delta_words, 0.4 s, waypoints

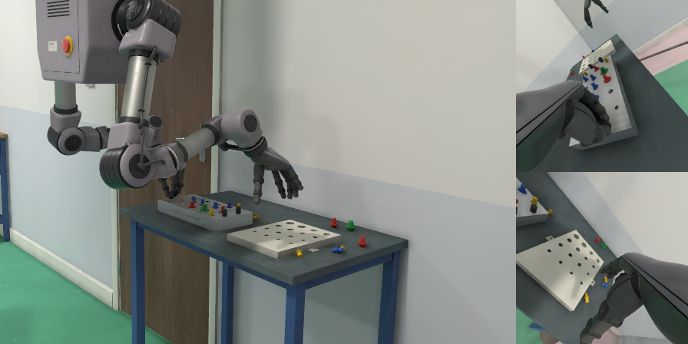R 48 342 1489, 13 98 -13, 68 1 74, 96, tips 15 -12 123, 26 105 124, 5 106 125, -16 106 122, -40 102 103. L -288 446 1958, 7 100 -4, -84 8 54, 6, tips 15 -35 124, 21 -56 125, 5 -56 125, -12 -43 55, -28 -40 51. Base. Camera 500, 1 18 98, 100 -3 0

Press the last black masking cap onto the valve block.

R up 1 cw 1 L right 2 up 4 tipaway 0 open 2t500501500i500499500m500499500r500500500l500500500 B500499500
